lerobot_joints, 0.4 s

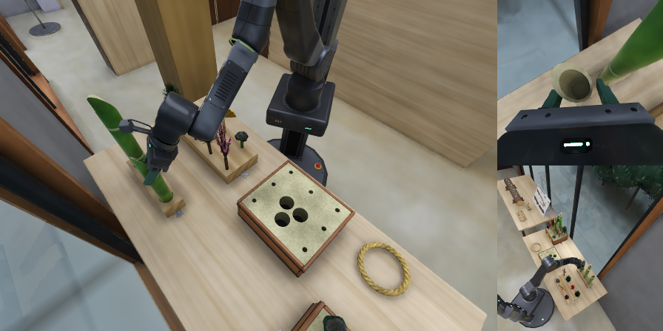R joints 21 47 82 -43 28 -111, 641 -347 209, 33 -47 -82, -82 -58 0, 62. Torso joints 452. Camera 880 37 736, -55 -19 -82, -33 95 0
{"j1.pos": 20.7, "j2.pos": 46.9, "j3.pos": 81.6, "j4.pos": -42.9, "j5.pos": 27.9, "j6.pos": -111.5, "grip.pos": 56, "t1.pos": 452.1}

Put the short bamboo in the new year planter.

{"j1.pos": 20.7, "j2.pos": 46.5, "j3.pos": 81.3, "j4.pos": -42.0, "j5.pos": 28.5, "j6.pos": -112.4, "grip.pos": 30, "t1.pos": 452.2}
